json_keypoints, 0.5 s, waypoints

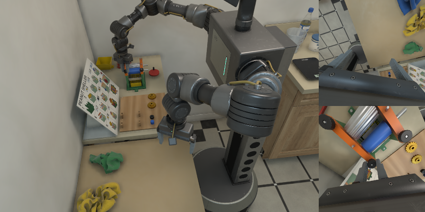R 573 -419 143, 0 0 -100, -83 56 0, 25. L 401 340 313, 1 0 -100, 84 -54 1, 110. Base. Camera 508 874 1059, -7 -71 -70, -99 16 -6
{"right": {"points": [572.9, -419.8, 263.4, 591.4, -431.8, 143.4, 554.3, -406.8, 143.5]}, "left": {"points": [400.0, 340.1, 433.3, 455.3, 305.0, 313.6, 345.8, 375.0, 313.0]}, "base": [0.0, 0.0, 0.000]}

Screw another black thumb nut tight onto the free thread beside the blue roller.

{"right": {"points": [572.6, -419.5, 262.4, 571.1, -429.3, 142.4, 575.1, -409.7, 142.4]}, "left": {"points": [400.0, 339.9, 433.4, 455.3, 304.7, 313.7, 345.8, 374.7, 313.0]}}
